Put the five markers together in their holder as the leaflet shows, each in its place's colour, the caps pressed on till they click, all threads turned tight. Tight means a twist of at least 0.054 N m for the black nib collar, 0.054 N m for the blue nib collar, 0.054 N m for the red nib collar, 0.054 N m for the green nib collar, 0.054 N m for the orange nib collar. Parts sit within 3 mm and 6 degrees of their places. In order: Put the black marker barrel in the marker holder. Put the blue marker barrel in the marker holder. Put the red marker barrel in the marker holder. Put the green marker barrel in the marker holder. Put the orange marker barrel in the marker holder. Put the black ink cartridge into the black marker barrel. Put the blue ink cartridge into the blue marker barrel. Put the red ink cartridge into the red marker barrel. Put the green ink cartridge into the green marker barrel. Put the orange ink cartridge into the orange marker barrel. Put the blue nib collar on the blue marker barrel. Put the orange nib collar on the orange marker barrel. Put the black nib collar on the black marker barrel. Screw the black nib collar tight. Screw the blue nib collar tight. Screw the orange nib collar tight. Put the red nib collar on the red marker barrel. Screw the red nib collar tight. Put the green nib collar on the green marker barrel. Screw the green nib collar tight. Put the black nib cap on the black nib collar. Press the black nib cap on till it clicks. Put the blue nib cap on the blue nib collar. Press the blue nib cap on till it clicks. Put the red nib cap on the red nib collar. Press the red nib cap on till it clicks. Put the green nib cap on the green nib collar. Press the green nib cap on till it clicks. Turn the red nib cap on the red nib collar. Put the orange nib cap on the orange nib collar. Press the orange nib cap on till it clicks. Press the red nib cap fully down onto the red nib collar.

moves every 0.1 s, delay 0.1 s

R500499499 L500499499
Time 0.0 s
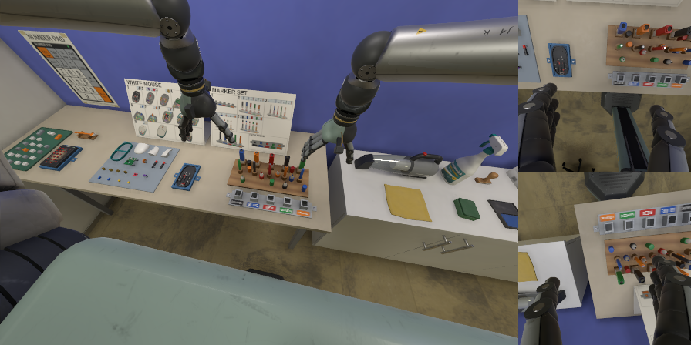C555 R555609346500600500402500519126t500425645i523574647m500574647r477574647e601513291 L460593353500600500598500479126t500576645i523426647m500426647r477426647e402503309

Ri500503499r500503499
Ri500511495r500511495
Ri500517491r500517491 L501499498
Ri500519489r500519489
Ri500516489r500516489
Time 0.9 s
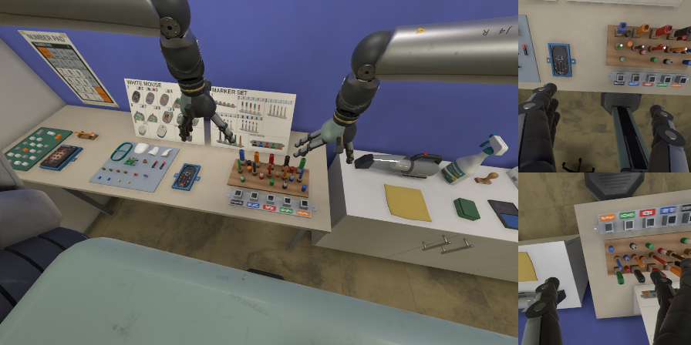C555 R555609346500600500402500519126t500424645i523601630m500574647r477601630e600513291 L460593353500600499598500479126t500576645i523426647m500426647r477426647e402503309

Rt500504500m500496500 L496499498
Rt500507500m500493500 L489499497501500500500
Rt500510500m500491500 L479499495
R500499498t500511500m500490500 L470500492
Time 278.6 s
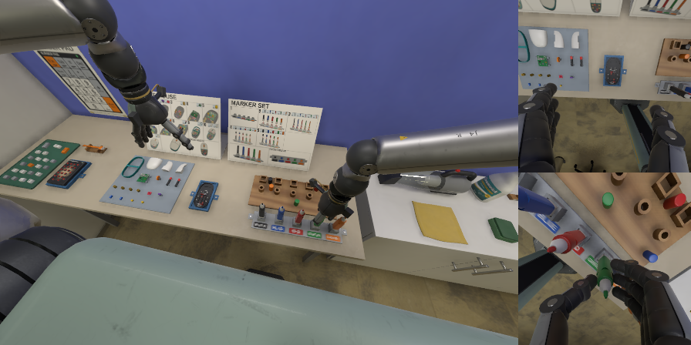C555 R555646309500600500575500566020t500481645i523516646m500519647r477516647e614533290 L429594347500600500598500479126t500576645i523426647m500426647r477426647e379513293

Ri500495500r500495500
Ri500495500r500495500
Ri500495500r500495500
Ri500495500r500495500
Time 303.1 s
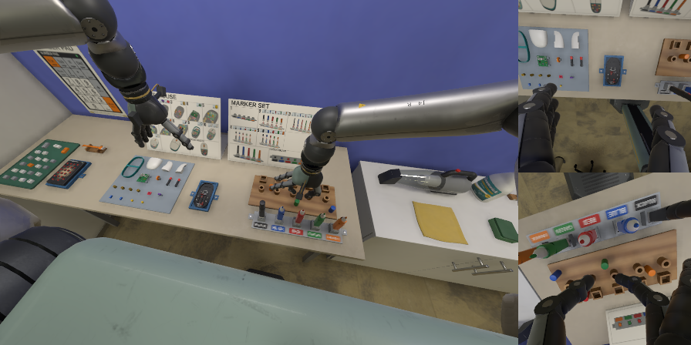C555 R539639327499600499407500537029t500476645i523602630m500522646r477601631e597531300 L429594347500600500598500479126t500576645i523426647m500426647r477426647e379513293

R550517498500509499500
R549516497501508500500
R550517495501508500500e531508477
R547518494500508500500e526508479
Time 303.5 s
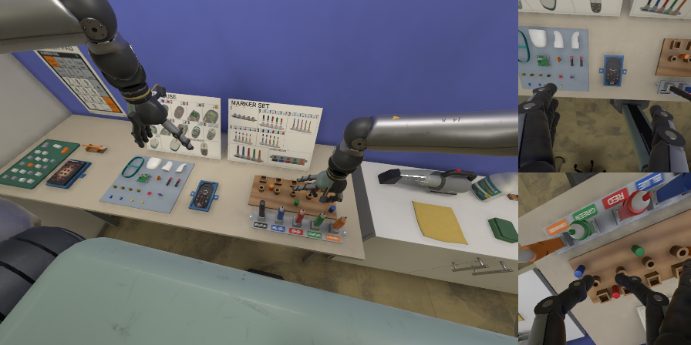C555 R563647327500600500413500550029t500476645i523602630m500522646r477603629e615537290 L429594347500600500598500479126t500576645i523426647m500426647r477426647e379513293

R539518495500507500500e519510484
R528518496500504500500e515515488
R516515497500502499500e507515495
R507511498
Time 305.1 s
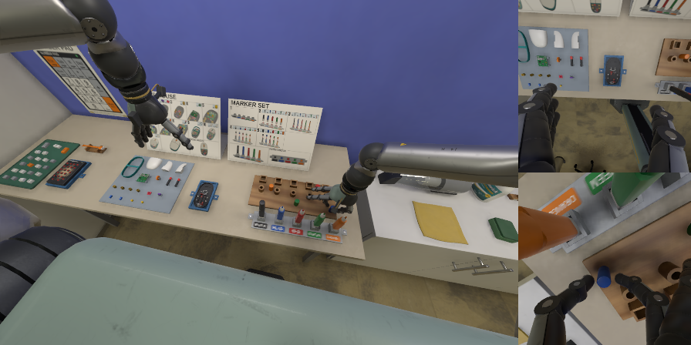C555 R575665326499600500418499557029t500476645i523602630m500522646r477603629e621549286 L429594347500600500598500479126t500576645i523426647m500426647r477426647e379513293

hold
Rt500501500m500499500
Rt500504500m500496500
hold
Rt500504500m500496500
Rt500504500m500496500
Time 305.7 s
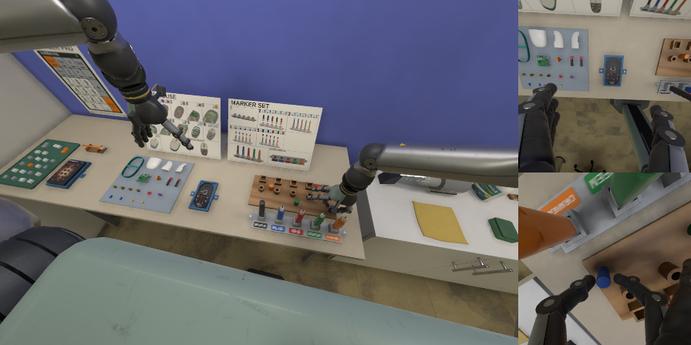C555 R575666326499600500418499557023t500478645i523602630m500520646r477603629e621549286 L429594347500600500598500479126t500576645i523426647m500426647r477426647e379513293

Rt500504500m500496500
Rt500504500m500496500
Rt500501500m500498500
Rt500504498i500498502m500492497r500497503
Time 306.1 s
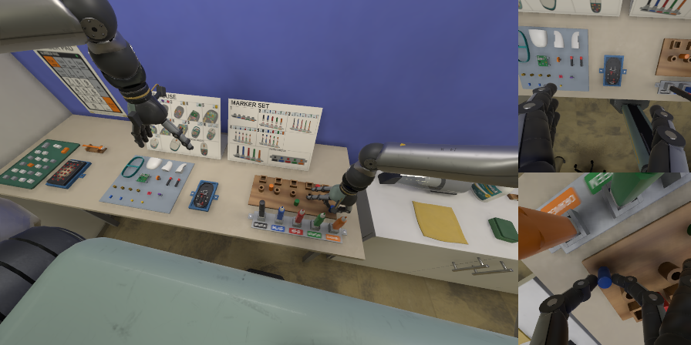C555 R575666326499600500418499557017t500482645i523602630m500517647r477603629e621549286 L429594347500600500598500479126t500576645i523426647m500426647r477426647e379513293

Rt500508497i500494505m500486494r500494505
Rt500510496m500484493r500494505
Rt500510496i500494505r500494505
Ri500494505r500494505
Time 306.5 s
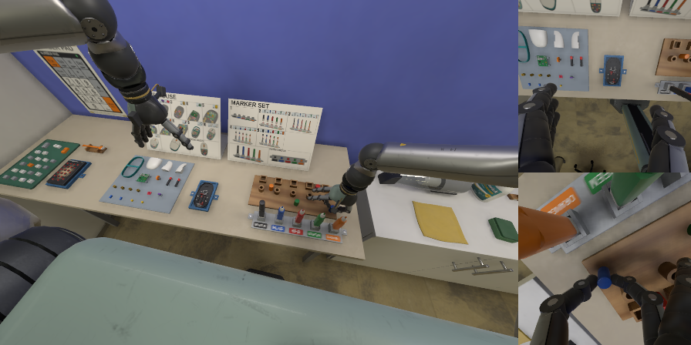C555 R575666326499600500418499557015t500483644i523597634m500515646r477597634e621549286 L429594347500600500598500479126t500576645i523426647m500426647r477426647e379513293

Ri500493505r500493505
Rr500493505
R501498498
R500493499i500496503r500495503
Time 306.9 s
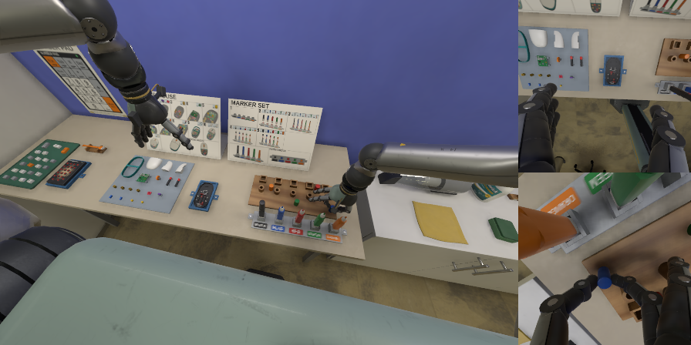C555 R575665326499600500418499557014t500483644i523590639m500515646r477590639e621549286 L429594347500600500598500479126t500576645i523426647m500426647r477426647e379513293

R499486500500500499500i500495503r500497502
R493477499500498499500i500497502
R484471498500496500500i500499500r500498501
R473472497500494500500i500499500r500499500
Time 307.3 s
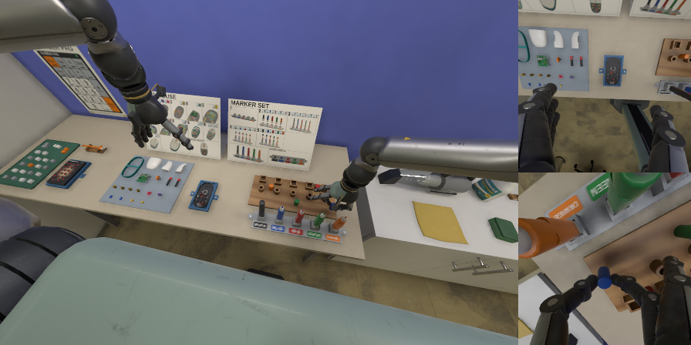C555 R573658326500600500417500555014t500483644i523586642m500515646r477587641e621546286 L429594347500600500598500479126t500576645i523426647m500426647r477426647e379513293

R463475496500492500500
R458475496500491500500i500497502r500498501
R457476495500491500500i500496502r500496502
R458476493500490500500
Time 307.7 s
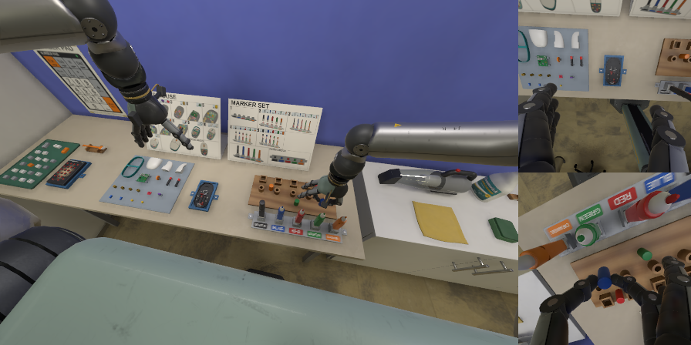C555 R557647325500600501411500545014t500483644i523584643m500515646r477584642e615541291 L429594347500600500598500479126t500576645i523426647m500426647r477426647e379513293

R458476491500490500500e473485517
R459476490499491500500i500498500r500497501e472484516
R459476489499491500500e470486515
R460476488500490500500i500498501r500497501e471486513
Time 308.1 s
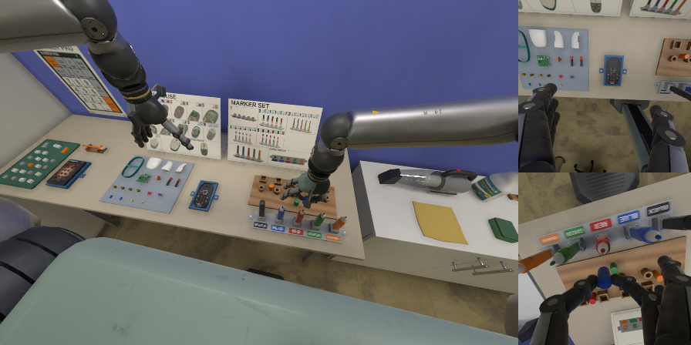C555 R538637321500600500405500531014t500483644i523579644m500515646r477580644e603535298 L429594347500600500598500479126t500576645i523426647m500426647r477426647e379513293

R461478487500491500500e471484511
R465483488500492501500e469479508
R473489489500493500500e473483506
R483496493500496500500e482492504
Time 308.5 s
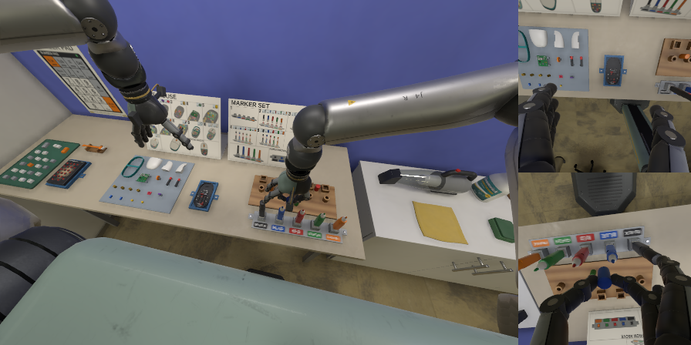C555 R523629316500600500402500518014t500483644i523578645m500515646r477578645e590527302 L429594347500600500598500479126t500576645i523426647m500426647r477426647e380513293

R492503496500498501500
R498504498
hold
hold
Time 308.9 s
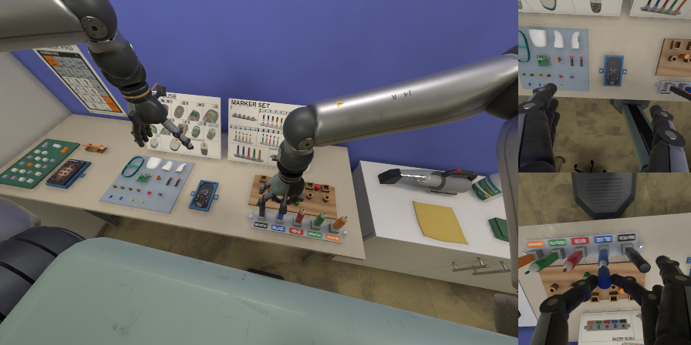C555 R519629314500600500401500515014t500483644i523578645m500515646r477578645e585525304 L429593347500600500598500479126t500576645i523426647m500426647r477426647e380512293

hold
hold
R501501498
R502502498
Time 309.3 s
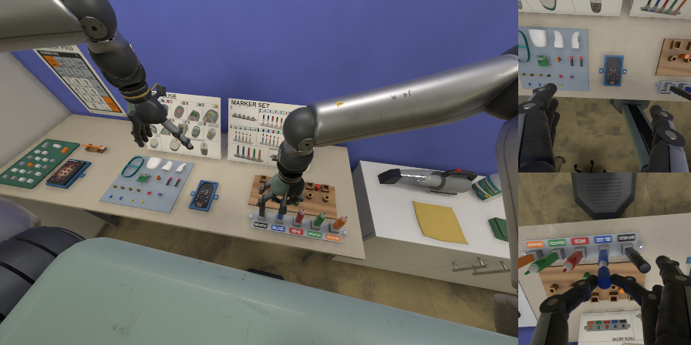C555 R519629314500600500401500515014t500483644i523578645m500515646r477578645e585525304 L429593347500600500598500479126t500576645i523426647m500426647r477426647e380512293

R502504498
R502505499
R501505499
R500504499
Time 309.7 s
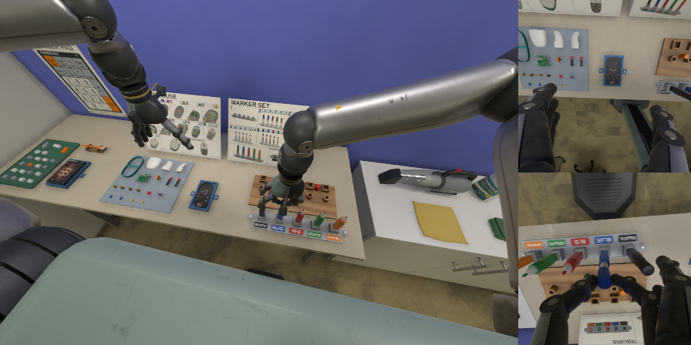C555 R519632314500600500401500516014t500483644i523578645m500515646r477578645e585526304 L429593347500600500598500479126t500576645i523426647m500426647r477426647e380512293

R500504499
R501505498
R501505498
R501505498
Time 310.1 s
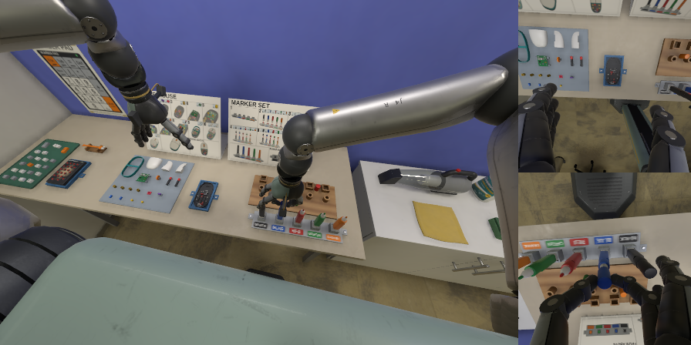C555 R519634314500600500401500516014t500483644i523578645m500515646r477578645e585528305 L429593347500600500598500479126t500576645i523426647m500426647r477426647e380512293

R501505499
R501505499
R501505499
R501505499
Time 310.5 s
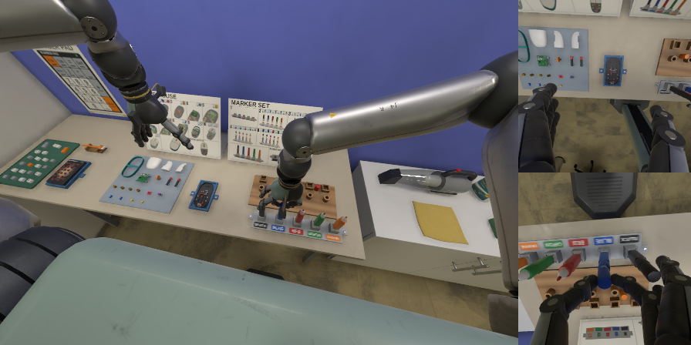C555 R519636314500600500401500515014t500483644i523578645m500515646r477578645e585530305 L429593347500600500598500479126t500576645i523426647m500426647r477426647e380512293

R501505499
R500504498
R500502498
hold
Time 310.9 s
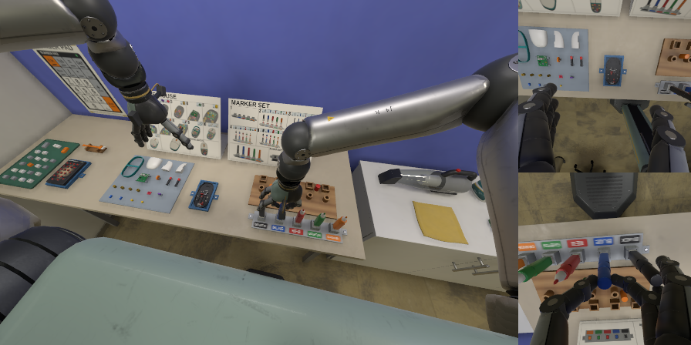C555 R519638314500600500401500515014t500483644i523578645m500515646r477578645e585531306 L429593347500600500598500479126t500576645i523426647m500426647r477426647e380512293

hold
Rt500509497m500488496
Rt500504499m500495499
Rt500499500m500500501
Rm500501500
Rt500499500
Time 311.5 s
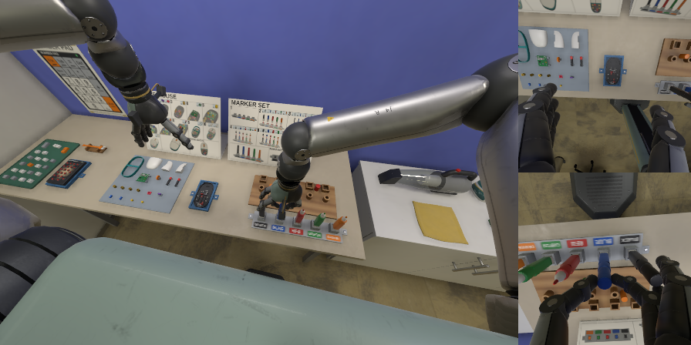C555 R519638314500600500401499515017t500482644i523578645m500516647r477578645e585531306 L429594347500600500598500479126t500576645i523426647m500426647r477426647e380512293

Rt500499500m500501499
Rt500498500
Rm500501500
R501499499m500501500
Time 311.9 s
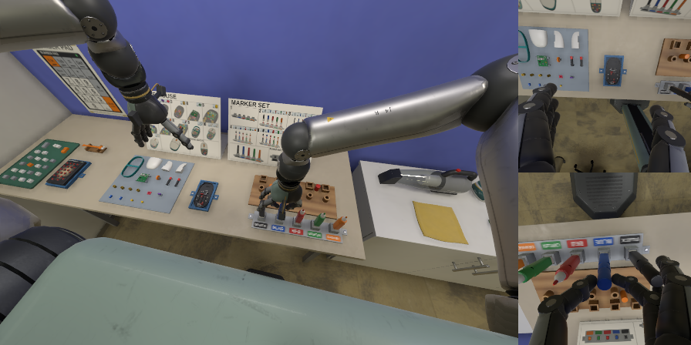C555 R519638314500600500401500516019t500480645i523578645m500517646r477578645e585532306 L429593347500600500598500479126t500576645i523426647m500426647r477426647e380512293

R501495499i500507496m500502500r500507497
R501491499t500499500i500514492r500514492
R501486499i500519489r500514492
R501484498t500500501i500519487m500501501r500518487
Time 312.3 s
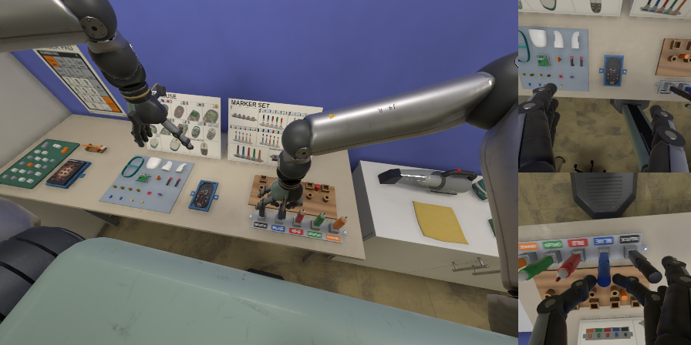C555 R519635314500600500401500516022t500479645i523591638m500519646r477589639e585530305 L429593347500600500598500479126t500576645i523426647m500426647r477426647e380512293

R500488499t500504500m500497501
R499495500i500506495r500509493
R499499500500500499500t500505500m500495500
Rt500505500m500495500
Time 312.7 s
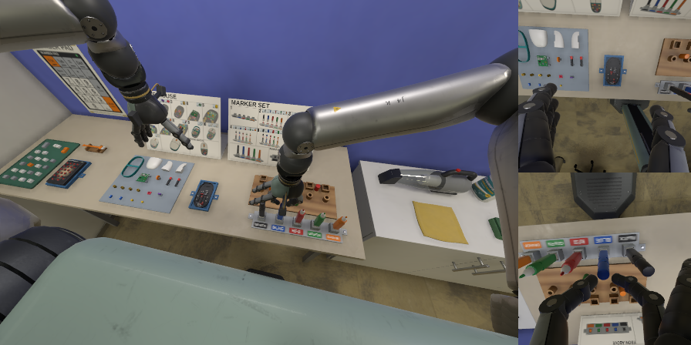C555 R519632315500600500401500516017t500482645i523602630m500517647r477602629e585528305 L429593347500600500598500479126t500576645i523426647m500426647r477426647e380512293

Rt500505500m500495500
Rt500505500m500495500
Rt500505500m500495500
Rt500505500m500495500
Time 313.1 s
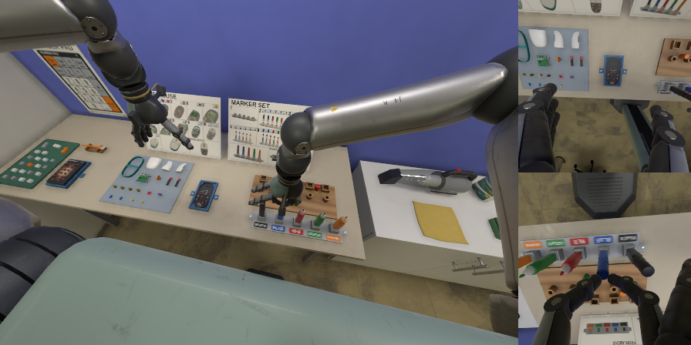C555 R519632315500600500401500516005t500488645i523602629m500510647r477603629e585528305 L429593347500600500598500479126t500576645i523426647m500426647r477426647e380512293

Rt500505500m500494500
R501501499t500505500m500495500
R501503499500500501500t500503499m500495498r500499501
R501505499t500508496i500498502m500487493r500497503e498502501
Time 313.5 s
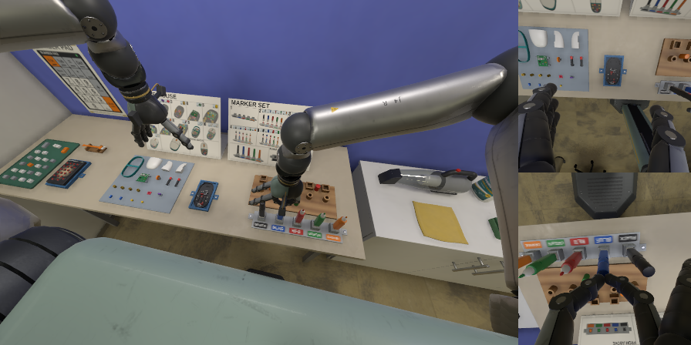C555 R519633315500600500401500516000t500492645i523602629m500506647r477603629e585528305 L429593347500600500598500479126t500576645i523426647m500426647r477426647e380512293

R501505499t500506498i500492506m500491496r500494505
R501507498t500507497i500493506m500488495r500493506
R501509498t500513494i500494505m500480490r500494505
R501510499t500515493i500493505m500476487r500494505
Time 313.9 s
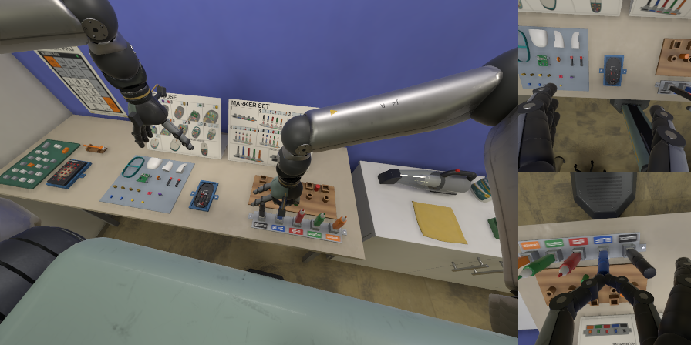C555 R519634315500600500401500516000t500493644i523596635m500506646r477597634e585529305 L429594347500600500598500479126t500576645i523426647m500426647r477426647e380513294

R501500499t500515493i500495504r500494504
Ri500496503r500495503
Ri500496503r500496502
R501500498i500498501r500494503
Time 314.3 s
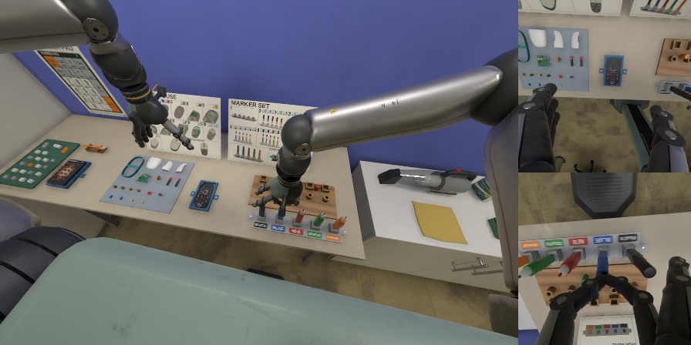C555 R519634315500600500401500516000t500494644i523591639m500505646r477590639e585529305 L429594347500600500598500479126t500576645i523426647m500426647r477426647e380513293

Rr500493504
Rr500493504
R501498498t500513494i500504497m500478488r500496502
R501492499t500503497i500505497m500491494r500506497
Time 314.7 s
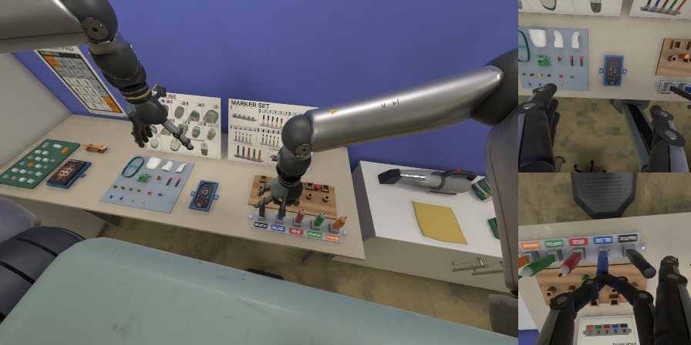C555 R519634315500600500401500516000t500494644i523585642m500505646r477582643e585528305 L429594347500600500598500479126t500576645i523426647m500426647r477426647e380513294

R504487503500497499500t500489500i500511493m500508499r500514492
R510487511500490499500t500484500i500516488m500517500r500515490
R517494520500484500500t500485501i500512490r500510492
R524506528500479500500r500508493
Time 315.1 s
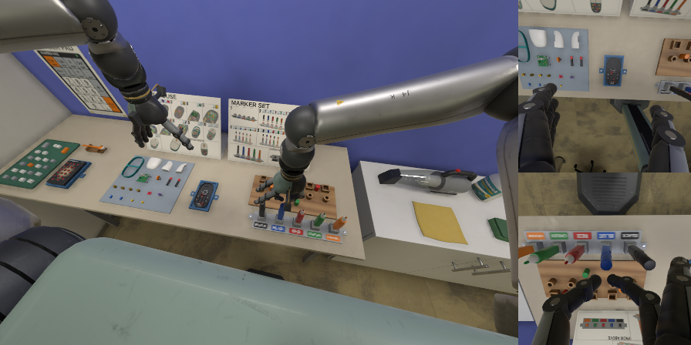C555 R522630318501600500400501505014t500484644i523596635m500515646r477595635e586526304 L429594347500600500598500479126t500576645i523426647m500426647r477426647e380513293

R528515533499476500500i500505496r500507495e508503498
R528518534499474500500t500497500e504504500
R529518533500474500500e505505500
R531519532501473500500e503507501
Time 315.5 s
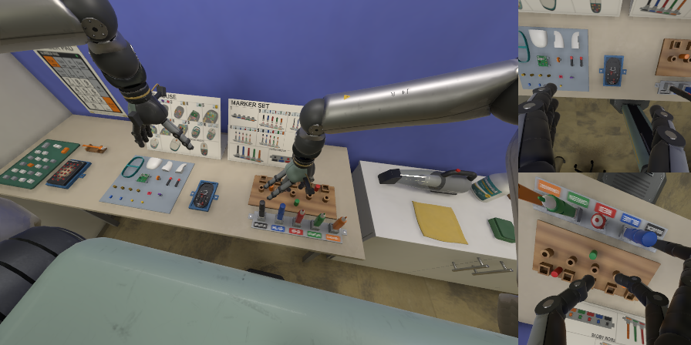C555 R533636333501600499405500470028t500476645i523603629m500522646r477603629e589526302 L429594347500600500598500479126t500576645i523426647m500426647r477426647e379513293

R532518529501473500500e503508501
R535518526500473500500e507511500
R540518521500474501500e514517498
R542519516501474501500e520523496
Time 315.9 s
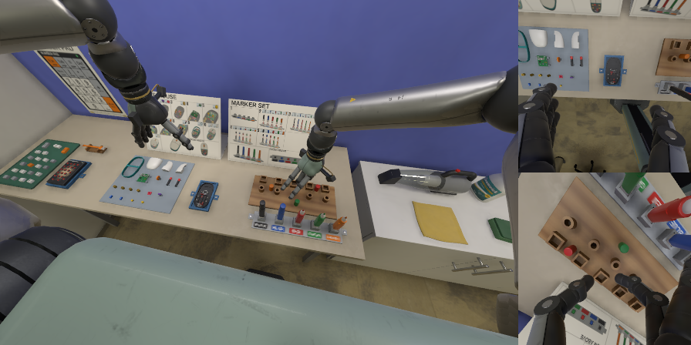C555 R547645346500600499424500435029t500476645i523603629m500522646r477602630e592530303 L429594347500600500598500479126t500576645i523426647m500426647r477426647e380513293

R540518511501477500500e520525495
R534518507500481500500e515522496
R524516503500487500500
R511512501501493499500
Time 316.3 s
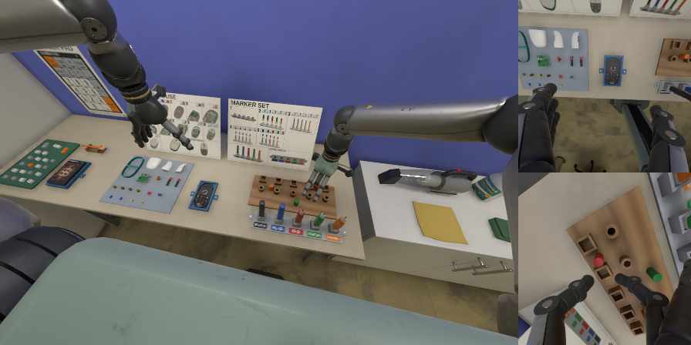C555 R563653351500600499449499414029t500476645i523603629m500522646r477602630e600540300 L429594347500600500598500479126t500576645i523426647m500426647r477426647e379513293

R505508500501497499500
hold
R501500499
hold
hold
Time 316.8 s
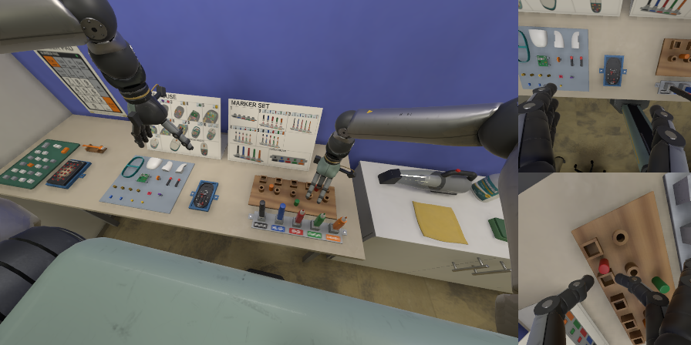C555 R564656351501600500451500413029t500476645i523603629m500522646r477601630e601541300 L429594347500600500598500479126t500576645i523426647m500426647r477426647e379513293

R501505498
R501512497
R501518498
R501520499
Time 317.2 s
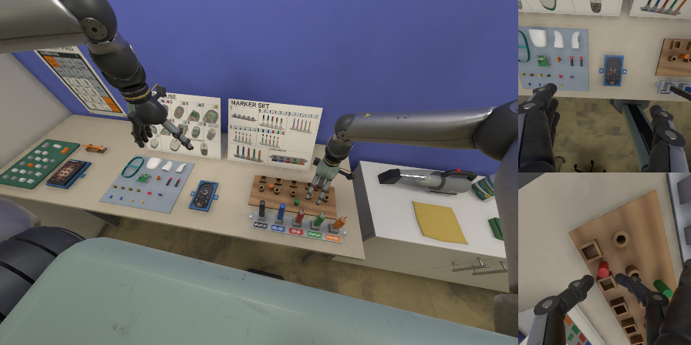C555 R564659351500600500451500413029t500476645i523603629m500522646r477601630e600543301 L429594347500600500598500479126t500576645i523426647m500426647r477426647e379513293

R501516499
R501510498
R501505498
hold
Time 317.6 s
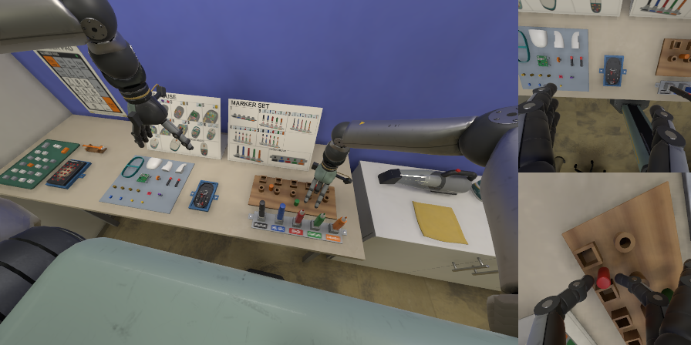C555 R564666351500600500451500413029t500476645i523603629m500522646r477601630e599548302 L429594347500600500598500479126t500576645i523426647m500426647r477426647e379513293

R500499499
Rt500501500m500499500
Rt500504500m500496500
hold
Rt500504500m500496500
Rt500504500m500496500
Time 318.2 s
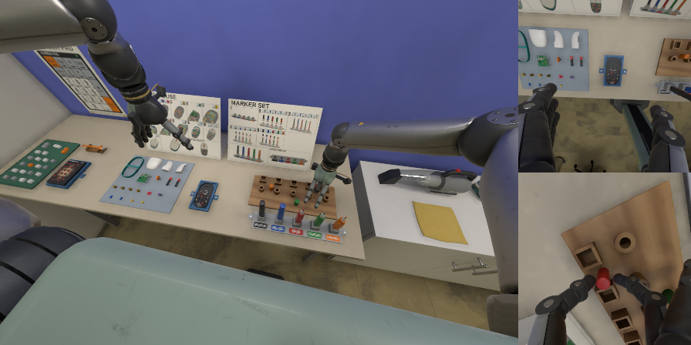C555 R564666351500600500451500413024t500478645i523603629m500519646r477601630e599548302 L429594347500600500598500479126t500576645i523426647m500426647r477426647e379513293

Rt500504500m500496500
Rt500504500m500496500
Rt500501500m500498500
Rt500503499i500498502m500493498r500499500
